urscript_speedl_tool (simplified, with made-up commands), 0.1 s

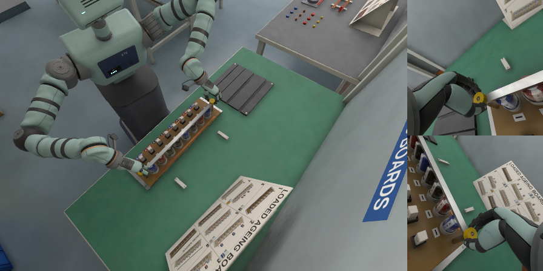R -273 731 226, -1 100 0, 95 1 -31, 21, tips 13 23 104, 21 56 105, 6 57 106. L 16 730 568, 0 100 0, -95 0 31, 21, tips 13 -23 104, 20 -56 105, 5 -56 105. Base. Camera 832, -3 89 46, 100 3 0

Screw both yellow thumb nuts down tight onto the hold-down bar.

right: speedl(in_tool([0.001, 0.001, 0.005, 0.01, 0.00, 1.81]), a=5)
right: rq_move(237)
right: set_thumb([0.000, 0.000, 0.000])
right: set_index([0.000, 0.000, 0.000])
right: set_middle([0.000, 0.000, 0.000])
left: speedl(in_tool([-0.006, -0.001, -0.002, -0.02, 0.00, 1.86]), a=5)
left: rq_move(237)
left: set_thumb([0.000, 0.000, 0.000])
left: set_index([0.000, 0.000, 0.000])
left: set_middle([0.000, 0.000, 0.000])
set_base([0.000, 0.000, 0.00])
